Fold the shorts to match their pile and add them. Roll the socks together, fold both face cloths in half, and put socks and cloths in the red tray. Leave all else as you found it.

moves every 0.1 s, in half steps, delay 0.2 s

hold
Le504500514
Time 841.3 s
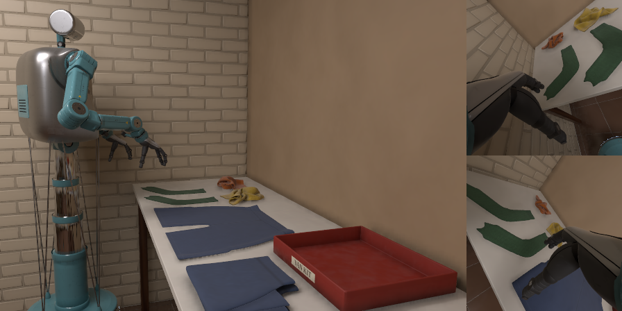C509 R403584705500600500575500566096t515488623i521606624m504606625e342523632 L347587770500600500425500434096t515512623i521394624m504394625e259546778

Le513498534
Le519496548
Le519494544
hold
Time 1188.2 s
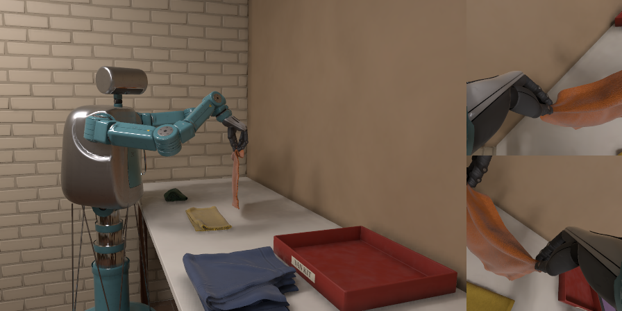C509 R503559656500600500599500512001t514536625i521551626m505553625e439545603 L506560712500600500402500479000t513462625i521449626m505447626e445532768

hold
hold
hold
hold
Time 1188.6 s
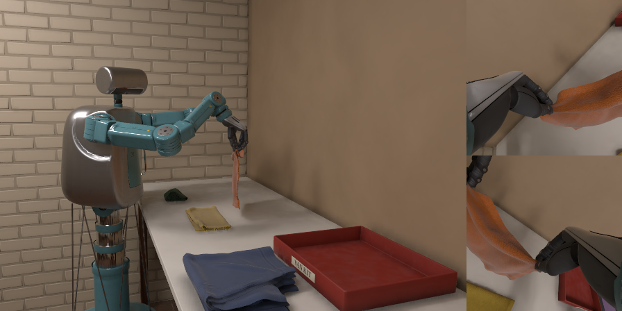C509 R503559656500600500599500512001t514536625i521551626m505553625e439545603 L506560712500600500402500479000t513462625i521449626m505447626e445532768

hold
hold
hold
hold
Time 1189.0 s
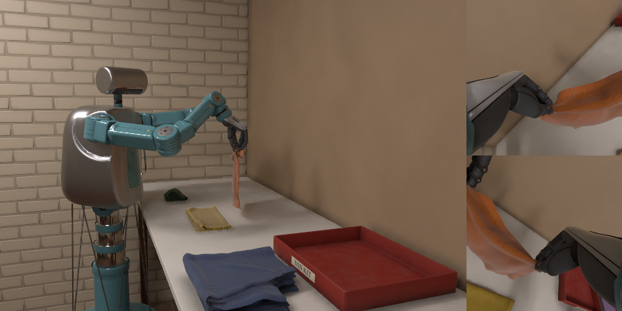C509 R503559656500600500599500512001t514536625i521551626m505553625e439545603 L506560712500600500402500479000t513462625i521449626m505447626e445532768

hold
B500501502
B499503512
B497506527
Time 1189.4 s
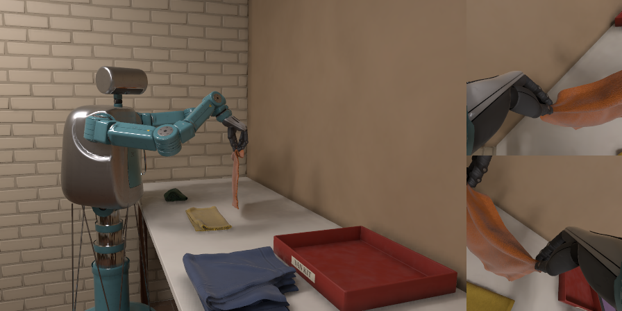C509 R503559656500600500599500512001t514536625i521551626m505553625e439545603 L506560713500600500402500479000t513462625i521449626m505447626e445532769

B496510543
R499500504 B495514555
B494516563
B493516566
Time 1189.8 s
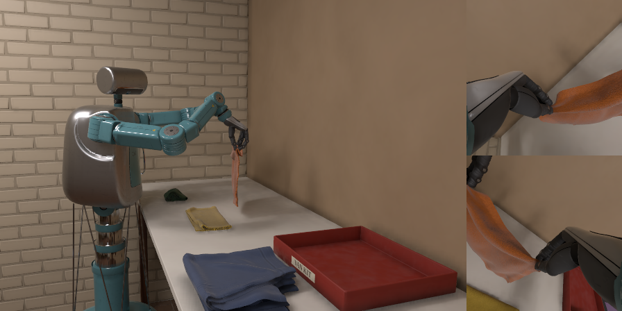C509 R505559679500600500597500525001t514536625i521551626m505553624e447545619 L500560735500600500406500467000t513462625i521449626m505447626e433532783

B493515563
B494514556
B496511545
B497507530
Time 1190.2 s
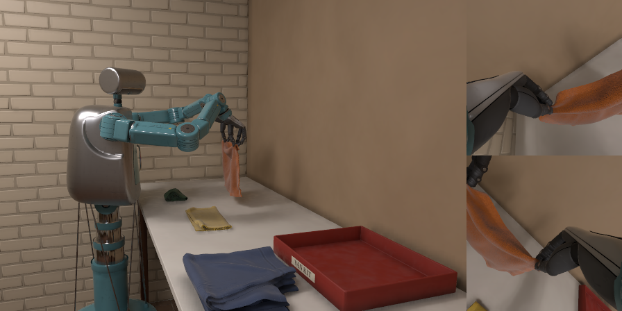C509 R500559715500600500590500543001t515536625i521551626m505553624e456545645 L485560770500600499414500449000t513462625i521449625m505447626e410532804

B499503513
hold
hold
hold
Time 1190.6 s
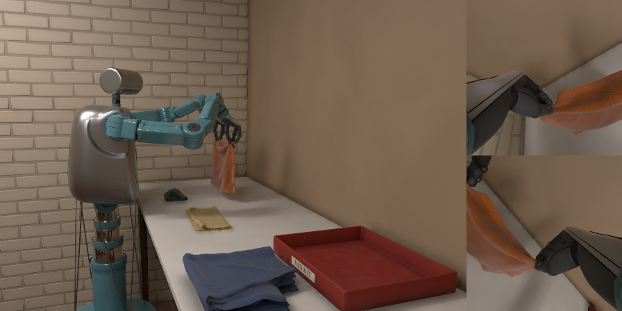C509 R498559725500600500588500548001t515536625i521551626m505553624e457545652 L480560779500600499417500445000t513462625i521449625m505447626e403532809

hold
hold
hold
hold
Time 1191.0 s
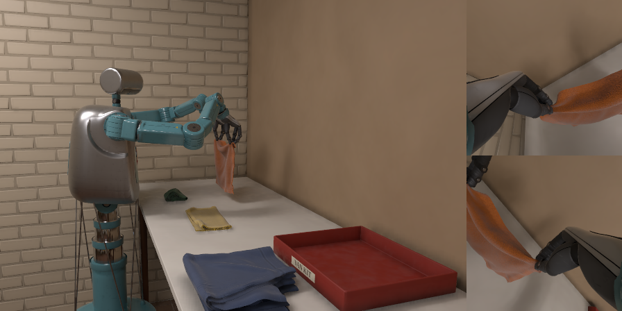C509 R498559725500600500588500548001t515536625i521551626m505553624e457545652 L480560778500600500417500445000t513462625i521449625m505447626e403532808

hold
hold
hold
hold
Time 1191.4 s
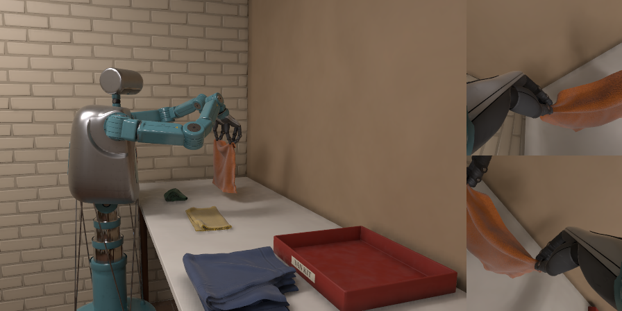C509 R498559725500600500588500548001t515536625i521551626m505553624e457545652 L480560778500600500417500445000t513462625i521449625m505447626e403532809

hold
hold
hold
hold
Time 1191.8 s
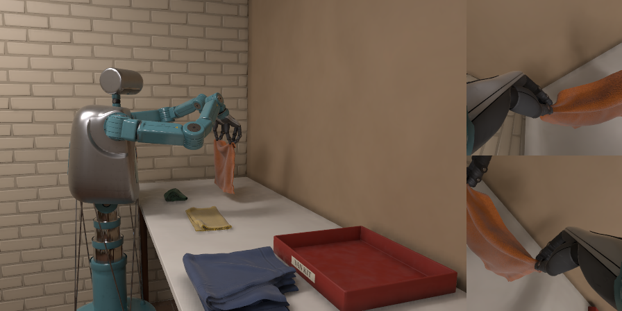C509 R498559725500600500588500548001t515536625i521551626m505553624e457545652 L480560778500600500417500445000t513462625i521449625m505447626e403532809

hold
hold
hold
hold
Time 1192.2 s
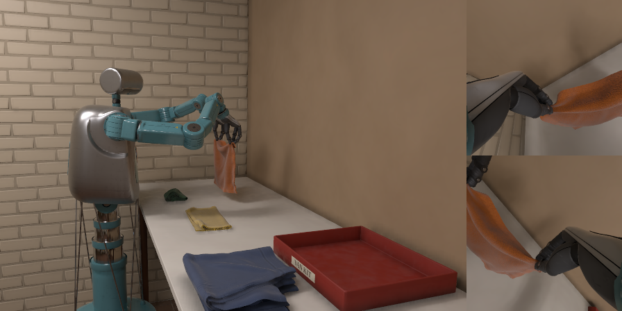C509 R498559725500600500588500548001t515536625i521551626m505553624e458545652 L480560778500600500417500445000t513462625i521449625m505447626e403532809

hold
hold
hold
hold
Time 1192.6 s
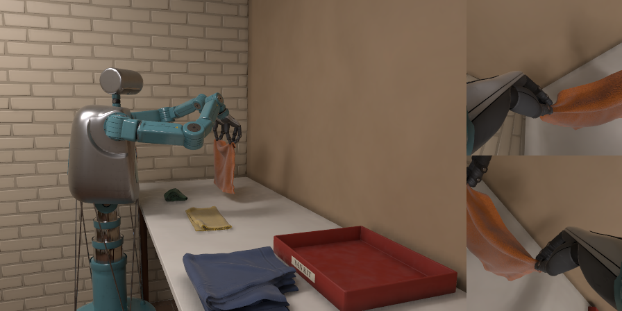C509 R498559725500600500588500548001t515536625i521551626m505553624e458545652 L480560778500600500417500445000t513462625i521449625m505447626e403532809

hold
hold
hold
hold
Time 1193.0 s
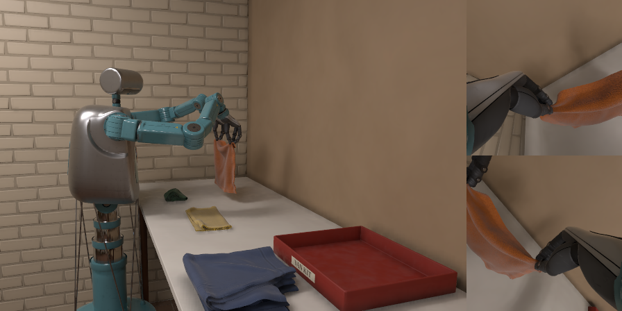C509 R498559725500600500588500548001t515536625i521551626m505553624e458545652 L480560778500600500417500445000t513462625i521449625m505447626e403532809

hold
hold
hold
hold
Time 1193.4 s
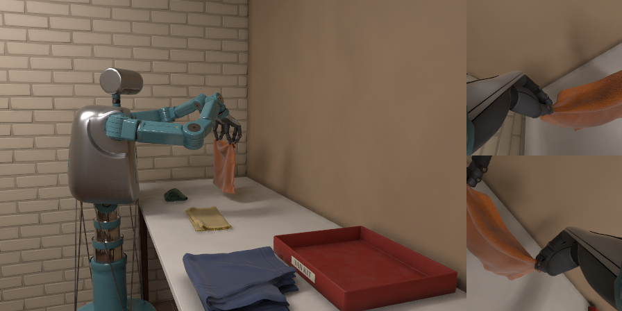C509 R498559725500600500588500548001t515536625i521551626m505553624e458545652 L480560778500600500417500445000t513462625i521449625m505447626e403532809

hold
hold
hold
hold
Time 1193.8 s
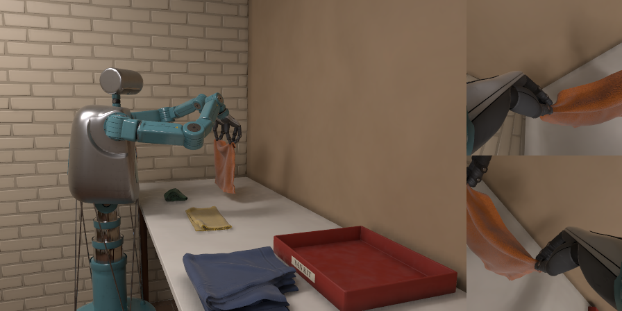C509 R498559725500600500588500548001t515536625i521551626m505553624e458545652 L480560778500600500417500445000t513462625i521449625m505447626e403532809

hold
hold
hold
hold
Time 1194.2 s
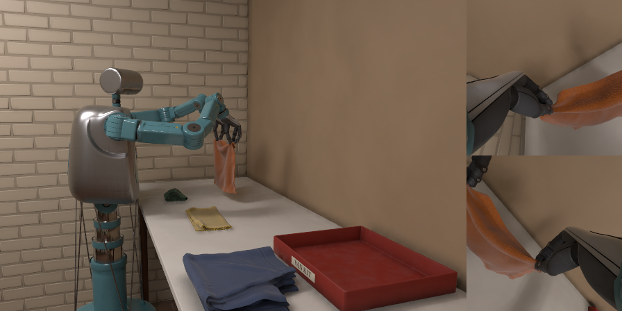C509 R498559725500600500588500548001t515536625i521551626m505553624e458545652 L480560778500600500417500445000t513462625i521449625m505447626e403532809

hold
hold
hold
hold
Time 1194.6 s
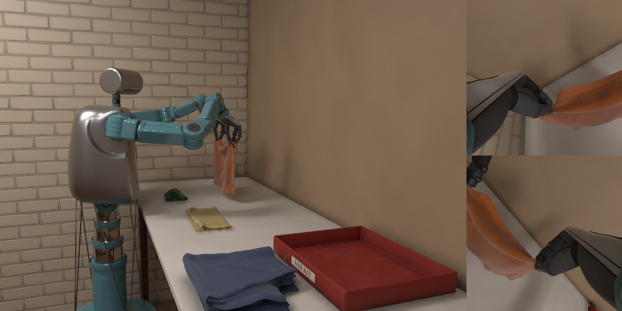C509 R498559725500600500588500548001t515536625i521551626m505553624e458545652 L480560778500600500417500445000t513462625i521449625m505447626e403532809

hold
hold
hold
hold
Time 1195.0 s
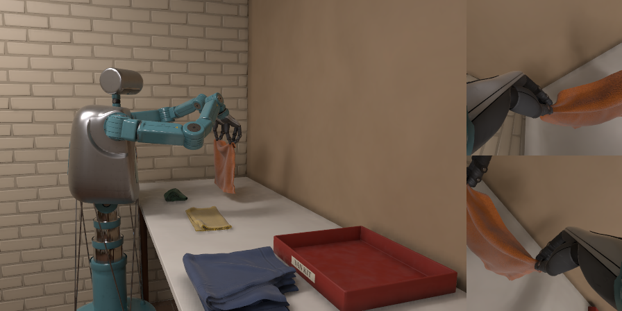C509 R498559725500600500588500548001t515536625i521551626m505553624e458545652 L480560778500600500417500445000t513462625i521449625m505447626e403532809

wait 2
R531506505 L531504516
R558514512 L555508528
R552522510 L548516525
R523528503 L522524513
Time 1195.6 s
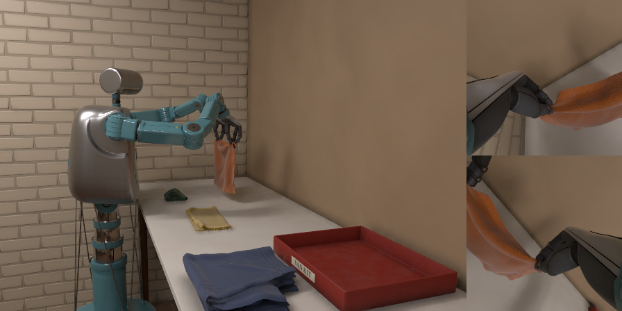C509 R502560726500600500588500548001t515536625i521551626m505553624e457545655 L484560781500600500417500444000t513462625i521449625m505447626e405532806

R489534494 L490532499
R468542487 L468540491
R457542486 L457544486
R455538484 L455538484
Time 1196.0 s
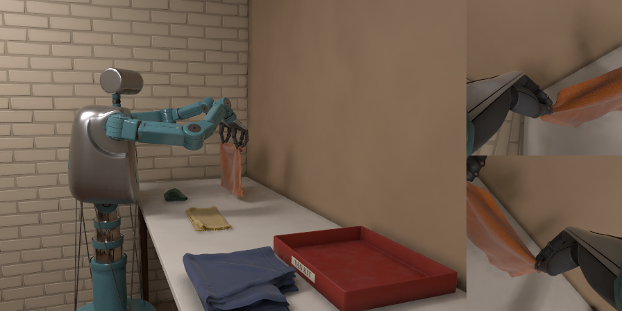C509 R505566726500600500588500548001t515536625i521551626m505553624e457549652 L486566782500600500417500445000t513462625i521449625m505447626e404536807

R453534485 L453534485e481514523
R453534485 L451532485
R453534485 L451532485
R453532485 L453534485
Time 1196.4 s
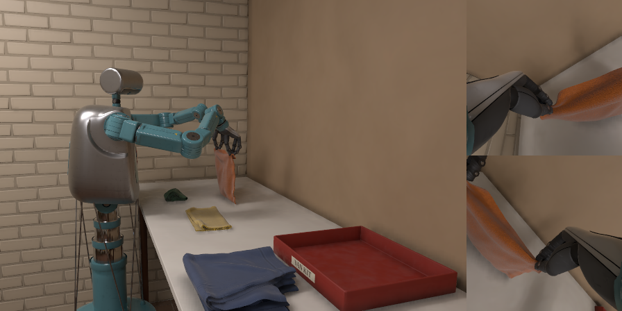C509 R495574723501600500588499548001t515536625i521551626m505553624e455557646 L477574779500600500417500445000t513462625i521449625m505447626e400540813

R453532485 L455536484
R455534482e490520473 L455534484
R455534484e490518473 L453534485
R455534484 L453532485
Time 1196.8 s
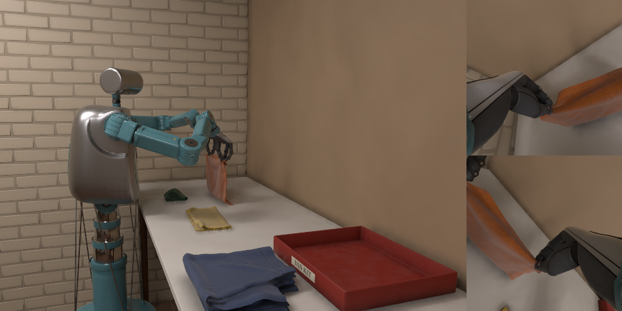C509 R485581719501600500588500548001t515536625i521551626m505553624e453562640 L467582776500600500417500445000t513462625i521449625m505447626e396544816

R453534485 L453534485
R453536485 L455534484
R455536484 L455536484
R455534484 L456534486
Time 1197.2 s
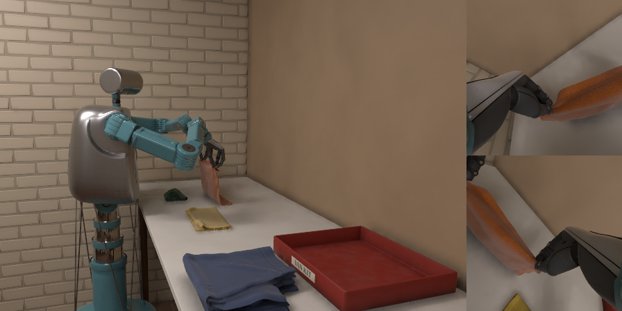C509 R475589716500600500588500548001t515536625i521551626m505553624e451567635 L457589772500600500417500445000t513462625i521449625m505447626e393549819

R456534486 L453534485e489514506
R453534485 L453534485
R453534485 L455534484
R455534484 L455534484
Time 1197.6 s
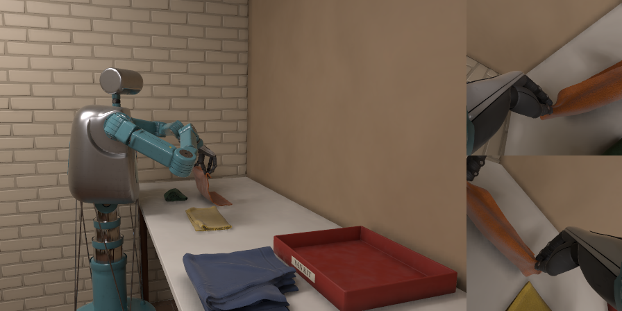C509 R466596713500600500588500548001t515536625i521551626m505553624e447572631 L447596769500600500417500445000t513462625i521449625m505447626e390553820

R453534485 L453534485
R455530484 L456530486
R472518490 L473518492
hold
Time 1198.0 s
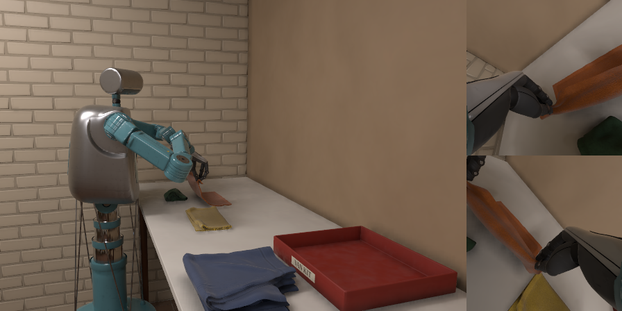C509 R456603709500600500588500548001t515536625i521551626m505553624e443577627 L437603766500600500417500445000t513462625i521449625m505447626e388558820

hold
L500500498
R500500500
L500500500
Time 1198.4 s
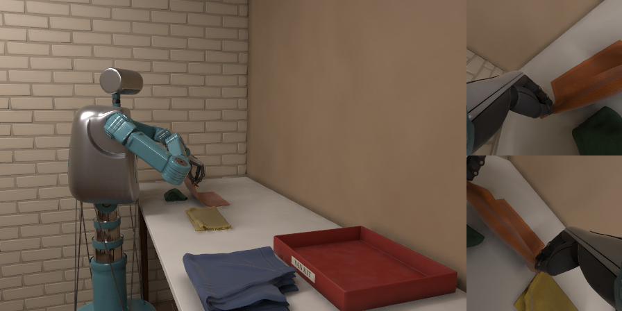C509 R454605709500600500588500548001t515536625i521551626m505553624e443578627 L435605765500600500417500444000t513462625i521449625m505447626e387559820

hold
R513500506e507492503 L511498506
R535498515e512488510 L530496514502502500500
R548498521500502500500e512488514 L545500520
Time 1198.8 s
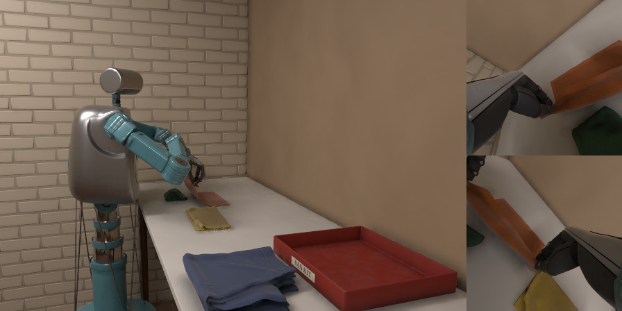C509 R455605709500600500588500548001t515536625i521551626m505553624e443577627 L436605766500600500417500445000t513462625i521449625m505447626e387559820

R550504521 L550506523
R549516519 L548516521
R547530517 L545528520e504502497
R545536518 L543536520e503504495
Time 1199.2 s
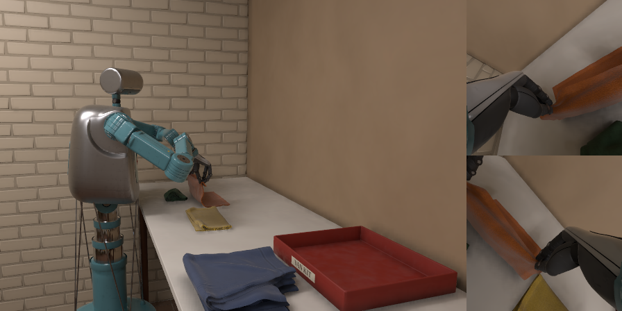C509 R465606713500600500588500547001t515536625i521551626m505553624e445575630 L445606770500600500416500445000t513462625i521449625m505447626e388557820

R541538518 L543538520e505508493
R541538518 L539538518
R539540516 L539538516
R539540514 L539540516
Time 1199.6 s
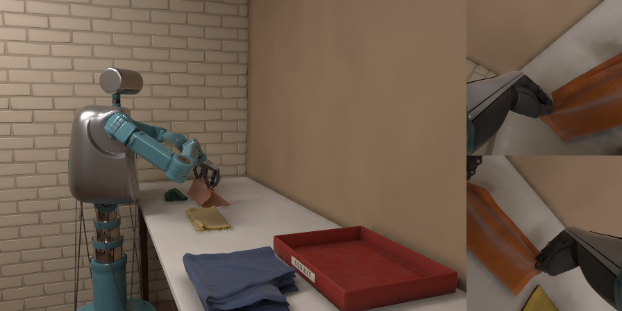C509 R474614717500600500588500547001t515536625i521551626m505553624e445577633 L455614774500600501416500445000t513462625i521449625m505447626e389559818

R539540514 L537542517
R537540515 L537542515
R534542513 L536542513
R526534510 L526534510
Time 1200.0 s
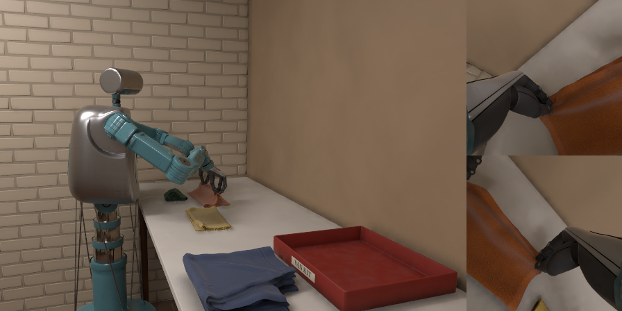C509 R482623721500600500588500547001t515536625i521551626m505553624e444579637 L463623777500600500416500445000t513462625i521449625m505447626e391563815

R513518504 L511516506
L502504502
hold
hold
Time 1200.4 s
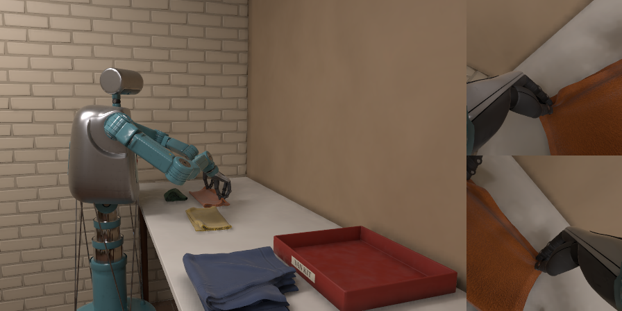C509 R486628722500600500588500547001t515536625i521551626m505553624e444580640 L466627779500600500416500445000t513462625i521449625m505447626e392565814

hold
R504510501500498500500 L502512502
R508520501 L505522503
R506518501 L503518504
hold
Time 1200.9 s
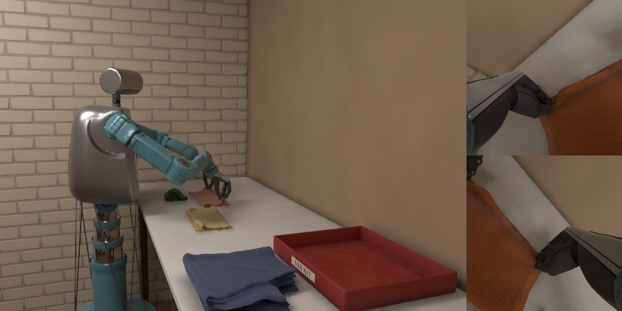C509 R486630722500600500588500548001t515536625i521551626m505553624e444581640 L467630779500600500416500445000t513462625i521449625m505447626e392566813

hold
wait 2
Ri498478490 Li498519491
Rt503522491i499487494m499497498 Lt504477490i499511494m500505496
Rt501503497i500504499m499508500 Lt502497497i500492500m499493499
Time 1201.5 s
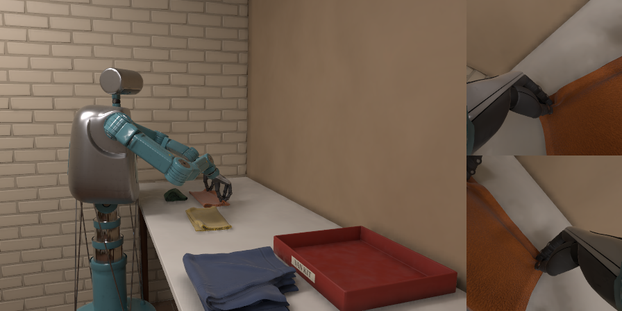C509 R487630722500600500588500548001t515536625i521551626m505553624e443581640 L467631779500600500416500445000t513462625i521449625m505447626e392566813

Rt500490499i500516500m499513500 Lt501513499i499484501m499488499
Rt500487500i499518500m500515501 Lt502516499i500484500m499487499
Rt500486501i499516499m500512501 Lt501516500i500486499m500488500
Rt500494501i500507500m500505501 Lt500507500i500494499m500494500
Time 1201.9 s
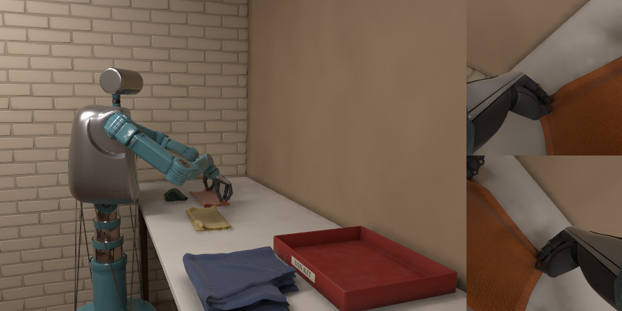C509 R487630722500600500588500548019t515530624i521563626m504564624e443581640 L467631779500600501416500445019t515470624i521436626m504436625e392566813

Rt500499500i500501500 Lt500501500i500498500
Lt500499501
hold
Li500501500
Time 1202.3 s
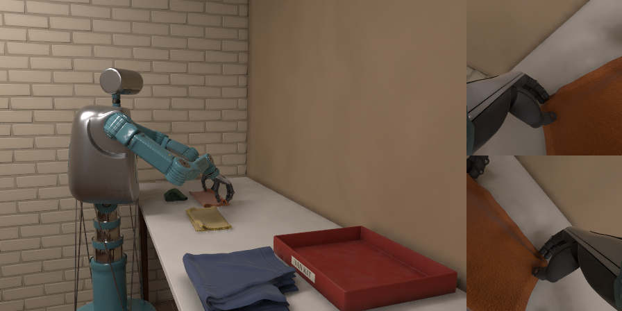C509 R487630722500600500588500548030t515524624i521569625m504570625e443581640 L467631779500600500416500445031t515476625i521430625m504430625e392566813

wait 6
R500498502
hold
R500500500
hold
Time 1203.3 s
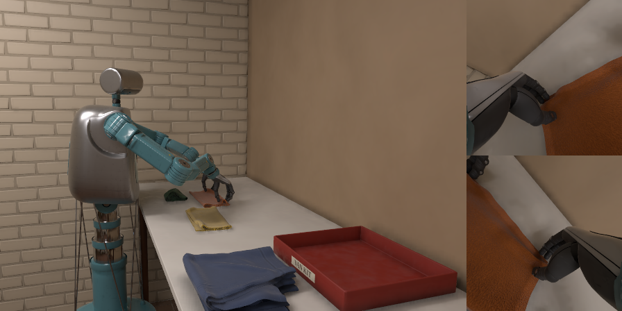C509 R487630722500600500588500548030t515524624i521569625m504570625e444581640 L467631779500600500416500445030t515476625i521431625m504430625e392566813

R500498500 L500496500
R502480498 L502478502498500500500e503484506
R503462495 L503460506e502474512
R501454494500504500500 L499452506500502500500e498472514
R497452494500506502500 L497452505500504500500
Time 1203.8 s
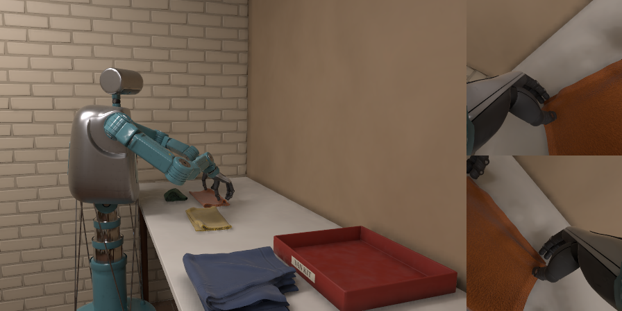C509 R487626722500600500588500548030t515524624i521569625m504570625e444580639 L467626780500600500416500445030t515476625i521431625m504430625e392563814

R493452495500508502500 L492452501500506500500
R489454494500508500500e511482494 L488452500500508500500
R482452490500508500500 L481452497500508500500
R478456491500508500500 L481456497500508500500
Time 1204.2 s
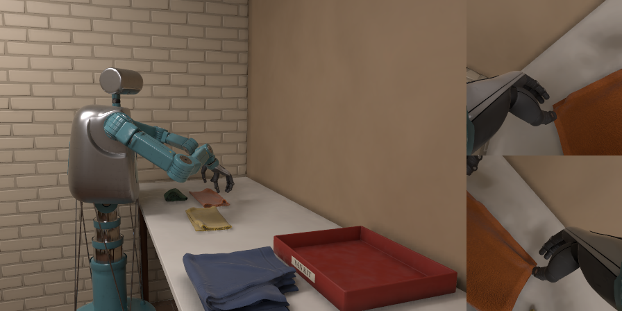C509 R486616721500600500590500543030t515524624i521569625m504570625e446576639 L465616780500600500414500449030t515476625i521431625m504430625e390558818

R485472494 L488474498
R496490499
hold
hold
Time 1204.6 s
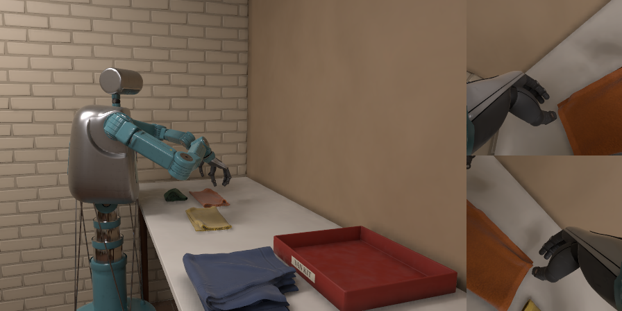C509 R483610719500600500592500540030t515524624i521569625m504570625e447575638 L463610780500600500412500452030t515476625i521431625m504430625e389556820

R487494492500492500500t500497500i500503500m500503500 L481494483500502502500t500503499i500497500m500498500
R475488483500484500500t500492500i500508500m500508500 L461490467t500508499i500492500m500492500
R470488476500480500500t500486500i500513500m500513500 L452490461500502500500t500514500i500486501m500487501e498496502
R468488478500478500500t500488500i500512500m500512500 L452492463t500517500i500483500m500483500
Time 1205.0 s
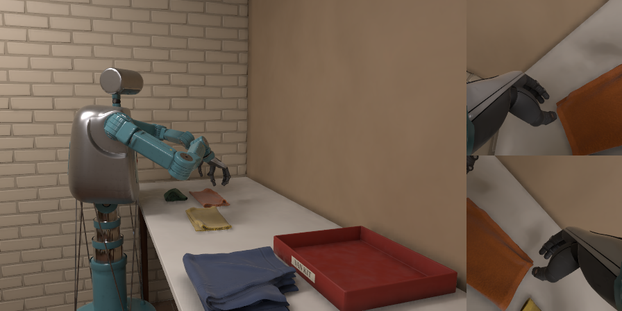C509 R479608717500600500588500547040t515520624i521574626m504575625e447574635 L458609775500600500412500453040t515480624i521426625m504426625e389556820

R471490480500478500500 L454494462t500518500i500482500m500482500
R473492480500478500500 L454498462500502502500t500517500i500483499m500482499
R472494478498478500500 L454500460t500517499i500487500m500482500
R472494478498478502500 L452500461500502502500t500513498i500491499
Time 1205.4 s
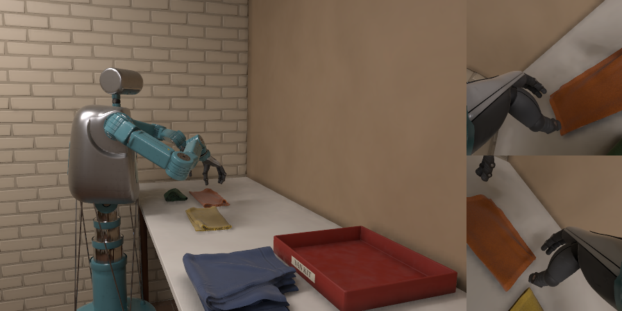C509 R474607713500600500581499559059t515510624i521584626m504584625e446573627 L449608768500600500411500454078t515499624i521406626m504406625e389556820

R472494478500478502500 L452504461t500508499i500494499
R472496478500478500500 L452506461i500497499e512510486
R474496478500478500500 L451508459500502500500e514512484
R474496478500478500500 L452510461e513518482
